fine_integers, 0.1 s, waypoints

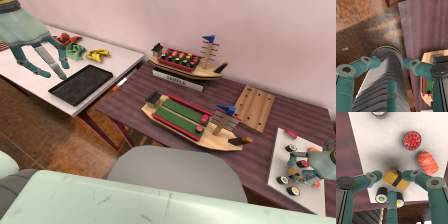R 260 -487 61, 0 -1 -100, -87 -49 0, 39, tips 0 -28 147, 24 14 147, -24 14 147. L 368 391 359, 0 0 -100, 100 -6 0, 46, tips 0 31 146, 27 -16 147, -26 -16 147. Base. Camera 96 10 587, 58 8 -81, 14 -99 0
26035,-48656,6070,27080,-15843,92,3946,0,-2779,14668,2391,1407,14701,-2380,1409,14704,36764,39110,35872,-22854,-21546,61,4594,0,3100,14641,2700,-1562,14697,-2650,-1555,14673,0,0,0

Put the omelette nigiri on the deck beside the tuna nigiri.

25994,-48530,4039,27061,-15873,85,3993,0,-2830,14667,2398,1425,14696,-2387,1427,14700,36738,39124,35875,-22938,-21464,3,4551,0,3072,14677,2706,-1576,14694,-2656,-1567,14668,4,-6,-2
